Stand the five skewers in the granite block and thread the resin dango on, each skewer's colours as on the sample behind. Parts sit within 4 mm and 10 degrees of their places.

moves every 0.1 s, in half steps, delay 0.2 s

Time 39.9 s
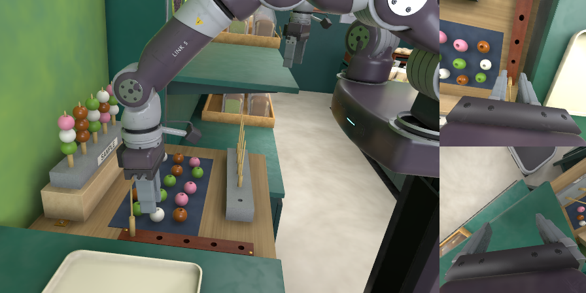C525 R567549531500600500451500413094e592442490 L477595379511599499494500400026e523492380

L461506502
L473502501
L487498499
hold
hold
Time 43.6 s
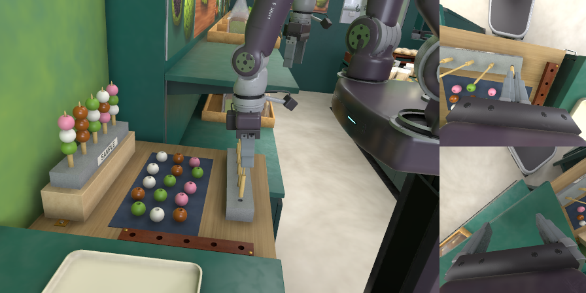C525 R567549531500600500450500413094e592442490 L524587413510599499493500400003e544465403

L501530498
L502524500
L502512500
hold
L501500498
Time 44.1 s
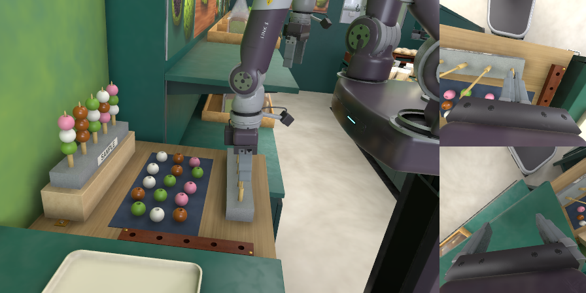C525 R567549531500600500450500413094e592442490 L524595413510599499493500400003e539472405

hold
L501500498500500500523
hold
hold
hold
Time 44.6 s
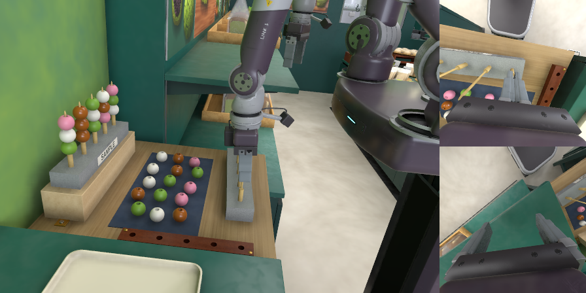C525 R567549531500600500450500413094e592442490 L524596413510599499493500400027e539472405

L502494500
L502470500
L500444498500504500500
L486430502501522504500
L471430507504544507500
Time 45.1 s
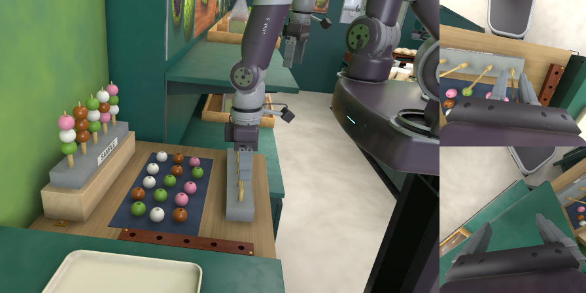C525 R567549531500600500450500413094e592442490 L524589413510600499492500400026e542468404

L455450511502560510500
L442472515503568512500
L440486517501570512500
L442494515499570513500
L446498514497568513500
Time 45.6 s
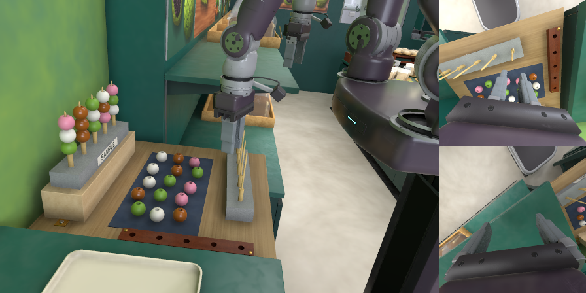C525 R567549531500600500450500413094e592442490 L511578416500600499441499419026e546462402

L448500513497568513500
L450502515495570514500
L452504514493570512500
L452506514491570513500
L450508515489568513516
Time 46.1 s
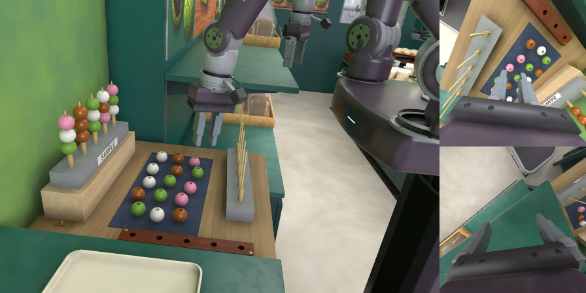C525 R567549531500600500450500413094e592442490 L497578420489599499406489467026e543465404

L452510514489568513500
L454512514487568514500
L454514514485568514500
L452516514483566513500
L452518514483566513500
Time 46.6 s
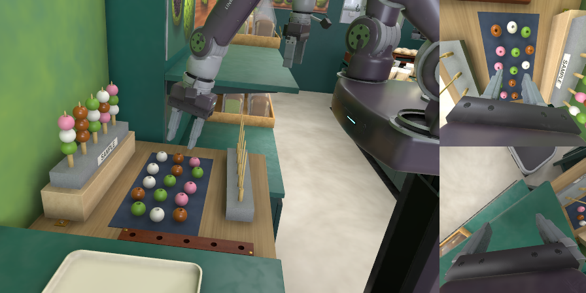C525 R567549531500600500450500413094e592442490 L482582425476597498410479539042e537473408

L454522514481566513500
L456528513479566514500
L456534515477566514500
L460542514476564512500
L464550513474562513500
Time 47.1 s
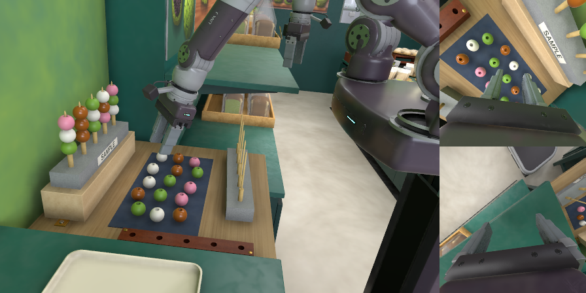C525 R567549531500600500450500413094e592442489 L470589429466594498449483584042e533481411

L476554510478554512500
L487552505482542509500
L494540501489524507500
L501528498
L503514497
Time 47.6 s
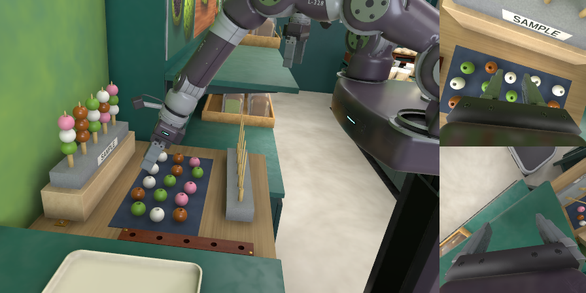C525 R567549531500600500450500413094e592442489 L463602432457590498496501600042e528496414

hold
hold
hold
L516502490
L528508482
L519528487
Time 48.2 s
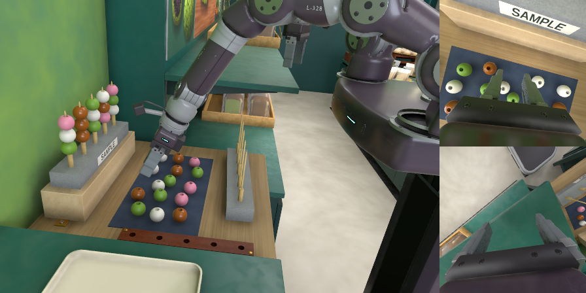C525 R567549531500600500450500413094e592442489 L463605432456590498497501600042e528500415

L505546497
Re500502500 L500544500e489538505
L500530500
L501514498
L502502500502500500460
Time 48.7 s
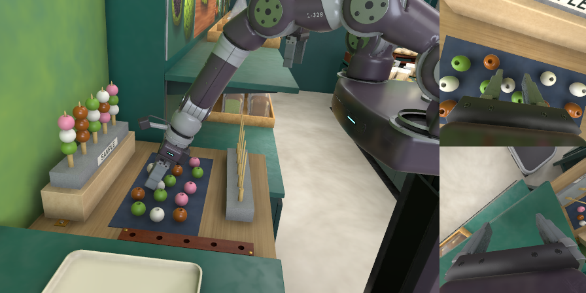C525 R567549531500600500450500413094e592442489 L466614430456590498497501600043e528505415

L502498500502500500460
L501498498500500500472
hold
hold
hold
L506466500
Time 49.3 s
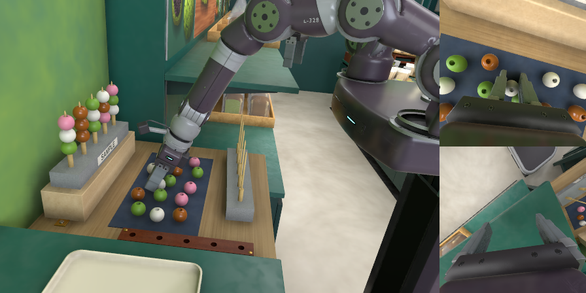C525 R567549531500600500450500413094e592442489 L466616430456590498497501600028e527507415

L512432505
L523412517
L538406527500502500500
L553408538
L563418544
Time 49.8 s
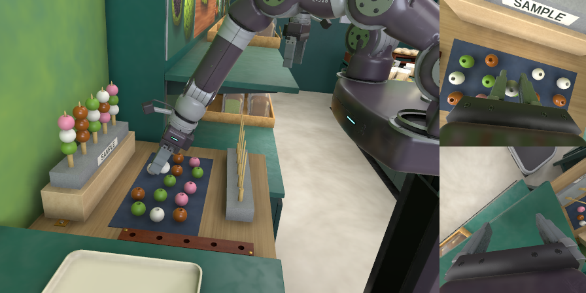C525 R567549531500600500450500413094e592442489 L470599434456590499498501600028e533491416

L569428550
L572436556500502498500
L578444561
L580450562
L582456563
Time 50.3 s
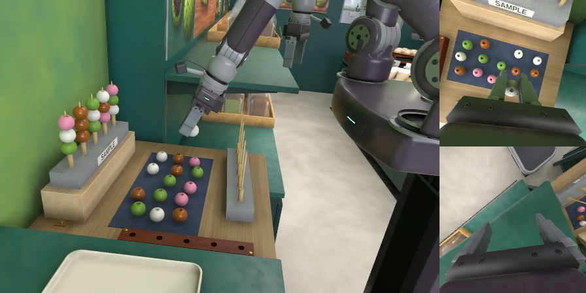C525 R567549531500600500451500413094e592442489 L488580449455590499499501600028e547474422

L585460565500502498500
L587468566
L585474567
L583486565
L575500559502502500500
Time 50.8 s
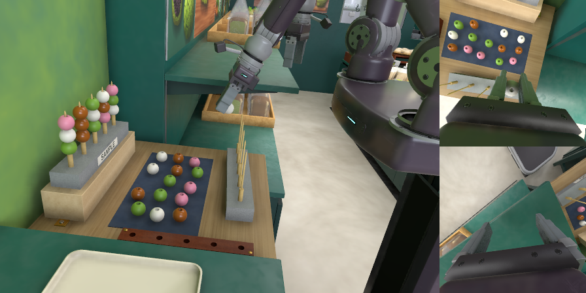C525 R567549531500600500451500413094e592442489 L510570468456590499500501600028e563467430

L549516537
L520522513
L504516501
hold
hold
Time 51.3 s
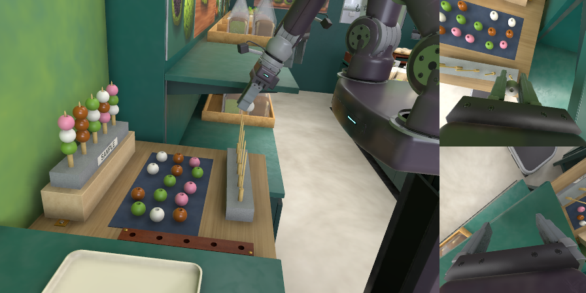C525 R567549531500600500450500413094e592442489 L521573477456590500501501600028e568470435

hold
L494498500
L485498500
L483498498
L485498498
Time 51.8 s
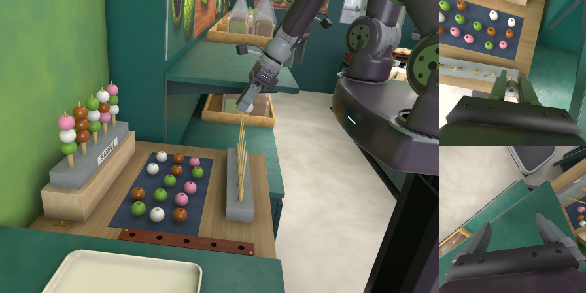C525 R567549531500600500450500413094e592442489 L520573477456590500501500600028e568470435

hold
L500498498
hold
hold
L500506500500500502500
L500514500499500504500
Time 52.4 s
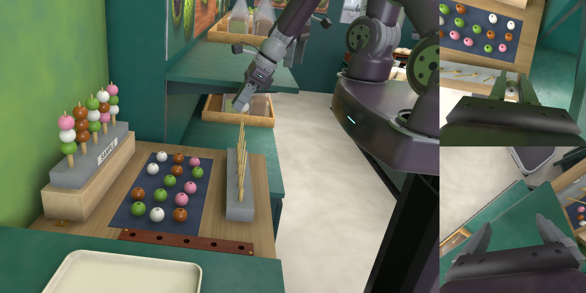C525 R567549531500600500450500413094e592442489 L517573477456590500501500600028e566471435

L502518500
L501520498
L501530498
L501542498
L500552498
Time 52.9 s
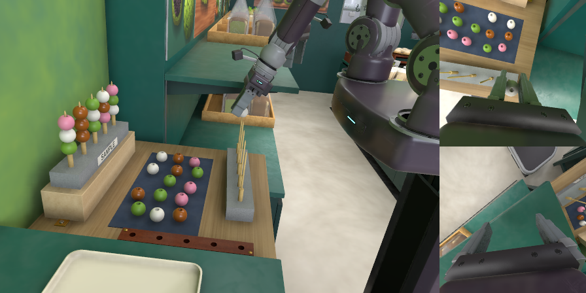C525 R567549531500600500450500413094e592442489 L517579477454589499501501600028e566476438

L500558498
L502558500
L501554498
L501540498
L501524498
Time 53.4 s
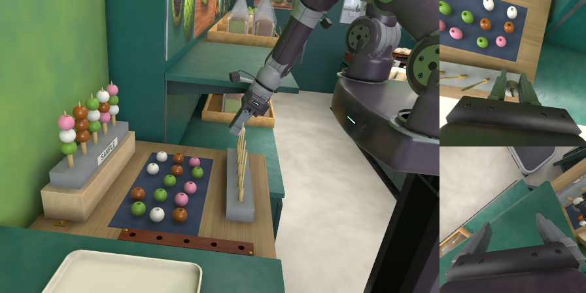C525 R567549531500600500450500413094e592442489 L517594477454589499501501600028e564485442

hold
L501500498
hold
hold
L501498498500500500514
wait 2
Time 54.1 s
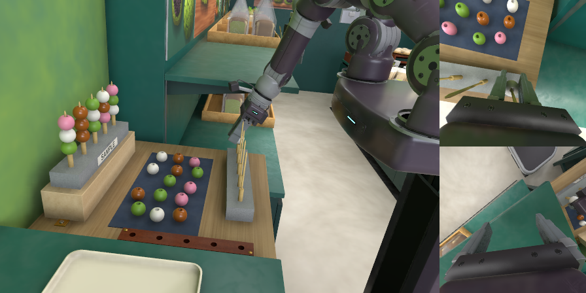C525 R567549531500600500450500413094e592442489 L517599477454589500501501600028e563490443

hold
L493492498
L474478496500496500500
L453464494500492500500
L434456486502490500500
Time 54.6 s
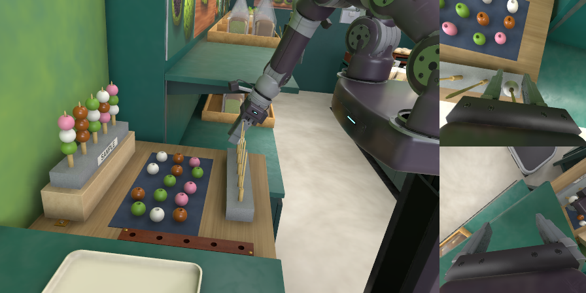C525 R567549531500600500450500413094e592442489 L516598477454589500501501600042e562490443

L425462474501488498500
L420478461500484498500
L426504455500484500500
L443538457500486502500
L462560466500488502500
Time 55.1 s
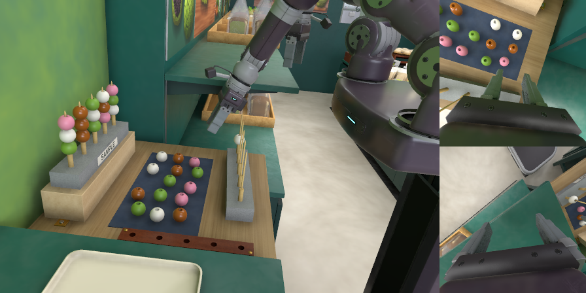C525 R567549531500600500450500413094e592442489 L496589470456590494489501599042e550488436

L483560482500490500500
L496548491
L503534497500498502500
L504520499
hold
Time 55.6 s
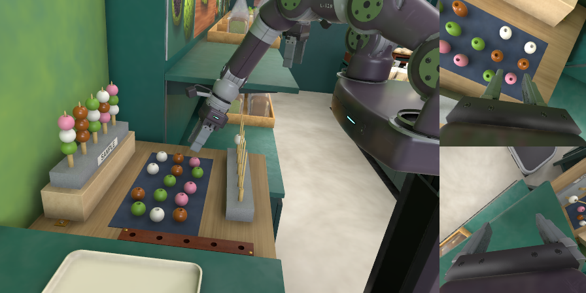C525 R567549531500600500450500413094e592442489 L489604464457590490480501598042e545500437

L501500498
hold
hold
L503526497
L503552497
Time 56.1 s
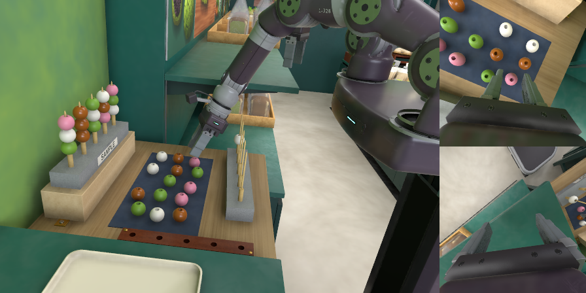C525 R567549531500600500451500413094e592442489 L489605464456590490480501598042e545501437

L502548500
L502532500
L501516498
hold
hold
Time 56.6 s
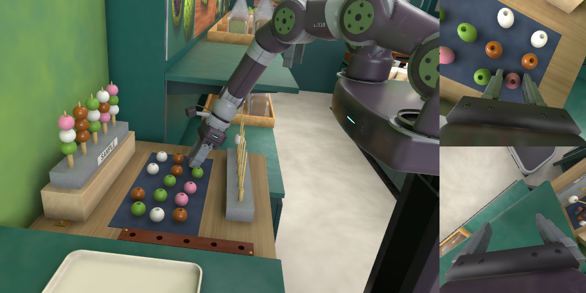C525 R567549531500600500451500413094e592442489 L489616464457590490480501598042e544510438

L502498500500500500460
L502498500500500500460
L501498498500500500465
L501498498
hold
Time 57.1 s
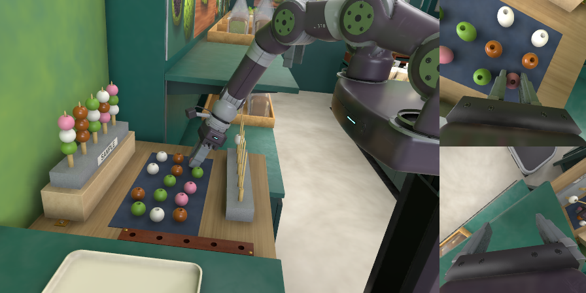C525 R567549531500600500450500413094e592442489 L489616464457590490480501598029e544510438

hold
L503468497500502500500
L506438499500504500500
L514416497500506500500
L522406496500508500500
L531400494500510498500
L544404493498510499500
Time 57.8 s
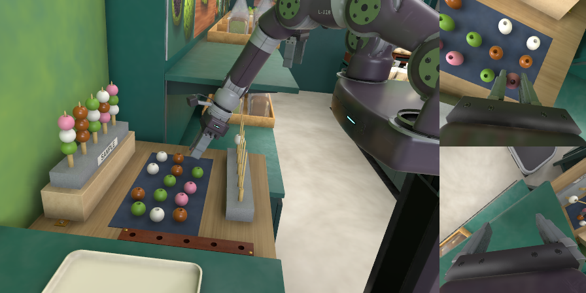C525 R567549531500600500450500413094e592442489 L491602464456589492484500599029e547494436

L554410492498512499500
L562416490500512498500
L571424488500510498500
L579436488498510500500
L581460487498508500500
